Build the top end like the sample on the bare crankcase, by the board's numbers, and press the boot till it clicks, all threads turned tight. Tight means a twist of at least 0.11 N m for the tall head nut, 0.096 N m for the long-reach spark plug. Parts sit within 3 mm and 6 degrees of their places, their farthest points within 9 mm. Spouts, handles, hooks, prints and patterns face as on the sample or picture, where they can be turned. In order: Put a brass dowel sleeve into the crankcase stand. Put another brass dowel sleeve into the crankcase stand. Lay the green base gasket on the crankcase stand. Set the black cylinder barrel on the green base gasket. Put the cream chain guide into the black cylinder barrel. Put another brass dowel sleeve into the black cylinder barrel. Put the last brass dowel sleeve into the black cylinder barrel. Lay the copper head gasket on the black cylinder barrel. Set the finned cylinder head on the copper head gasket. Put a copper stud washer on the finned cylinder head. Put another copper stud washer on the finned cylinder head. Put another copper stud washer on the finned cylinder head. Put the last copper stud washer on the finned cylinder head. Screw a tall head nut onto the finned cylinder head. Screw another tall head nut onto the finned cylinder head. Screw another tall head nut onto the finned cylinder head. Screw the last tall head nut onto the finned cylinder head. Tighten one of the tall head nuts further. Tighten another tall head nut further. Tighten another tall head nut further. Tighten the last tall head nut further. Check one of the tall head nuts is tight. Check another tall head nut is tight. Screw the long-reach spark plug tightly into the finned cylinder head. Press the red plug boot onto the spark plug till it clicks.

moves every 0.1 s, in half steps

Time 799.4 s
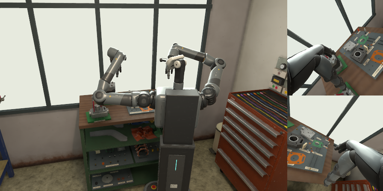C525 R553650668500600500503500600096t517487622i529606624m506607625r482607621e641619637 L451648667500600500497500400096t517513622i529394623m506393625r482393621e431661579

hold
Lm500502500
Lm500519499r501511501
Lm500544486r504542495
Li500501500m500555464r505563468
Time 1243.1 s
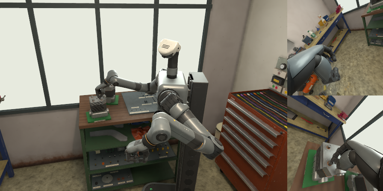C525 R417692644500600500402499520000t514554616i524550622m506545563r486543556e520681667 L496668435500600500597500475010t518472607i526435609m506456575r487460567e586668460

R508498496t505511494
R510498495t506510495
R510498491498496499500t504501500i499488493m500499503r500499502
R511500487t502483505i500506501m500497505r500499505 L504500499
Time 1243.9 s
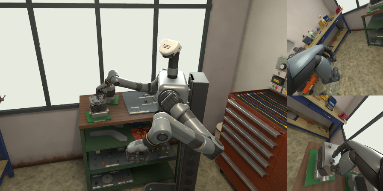C525 R418692643500600500402500519017t516523623i525569626m506543572r487541566e521681667 L497668435500600500597500475010t518472607i526435609m506456575r487460567e586668460

Rt502496501i500501500
Rt500504500i500499499
Rt500507500
Ri500499499
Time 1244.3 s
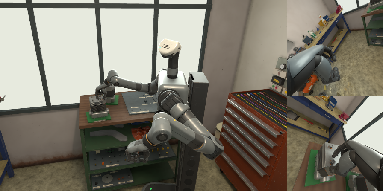C525 R418692643500600500402500519016t516524623i525568625m506544575r487540567e520681667 L496668435500600500597500475010t518472607i526435609m506456575r487460567e586668460

hold
hold
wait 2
R500498500
hold
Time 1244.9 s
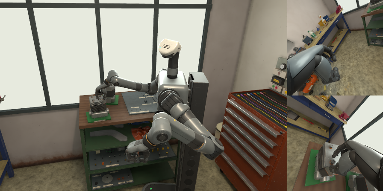C525 R418692642500600500402500519014t517525623i525567624m506544575r487540567e520681667 L496668435500600500597500475010t518472607i526435609m506456575r487460567e586668460

R500496500
R500492500
R500486500
R499482502
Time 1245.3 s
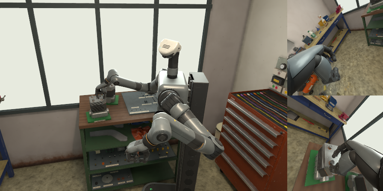C525 R418690642500600500402500518014t517525623i525567624m506544575r487540567e520681667 L496668435500600500597500475010t518472607i526435609m506456575r487460567e586668460

R497474508500502500500
R495470520500508500500
R488470549500522500500
R480472578500532500500
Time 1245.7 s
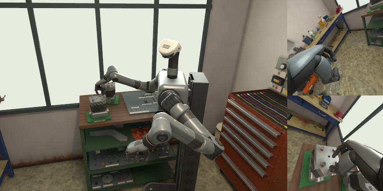C525 R416684650500600500404500529014t517525623i525567624m506544575r487540567e517679668 L496668435500600500597500475010t518472607i526435609m506456575r487460567e586668460

R474484595500536500500
R472496600500536500500
R474502595502534501500
R478502583502530501500
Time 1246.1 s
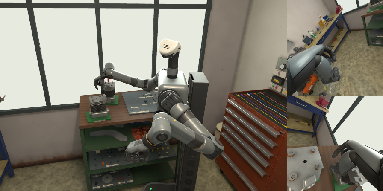C525 R411683668500600499414500550014t517525623i525567624m506544575r487540567e513675669 L496668435500600500597500475010t518472607i526435609m506456575r487460567e586668460

R484502558502520501500
R491500533502510501500
R497500516
R498500506
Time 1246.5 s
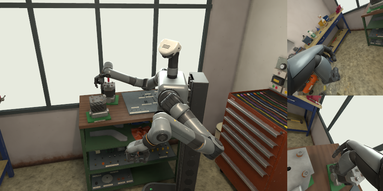C525 R409683677500600500419500559014t517525623i525567624m506544575r487540567e511673669 L496668435500600500597500475010t518472607i526435609m506456575r487460567e586668460

R499500502500500500500
hold
R500500500
hold
R501500498500498500500t500499500i500501500
R501500490500486500500t501504499i500496499m500500499r500500499
